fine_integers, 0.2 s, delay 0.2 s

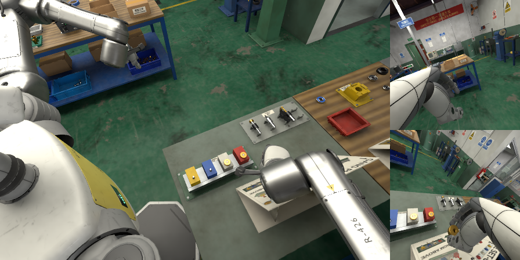R 503 -258 280, 1 0 -100, 93 37 0, 22, tips 15 31 134, 25 68 135, 7 69 135, -11 46 60. L 500 421 360, 35 15 -93, -25 -94 -24, 33, tips 15 -26 134, 26 -75 135, 7 -75 135, -11 -43 71. Base. Camera 216 -300 880, 33 44 -84, 71 -70 -9
50268,-25831,27986,17539,26006,33,2172,1535,3074,13363,2543,6802,13535,652,6930,13511,-1087,4621,6011,49961,42083,35980,-28662,4258,-4809,3253,1461,-2636,13387,2552,-7528,13540,656,-7490,13492,-1098,-4342,7101,0,0,0

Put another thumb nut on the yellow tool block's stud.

45759,-17705,23628,16162,26883,7,693,1534,4774,12863,2459,5959,13317,677,6229,13280,-1085,4606,6043,49939,42119,35988,-28670,4261,-4814,3283,1447,-2652,13385,2556,-7575,13547,654,-7494,13488,-1097,-4357,7073,14,-30,4
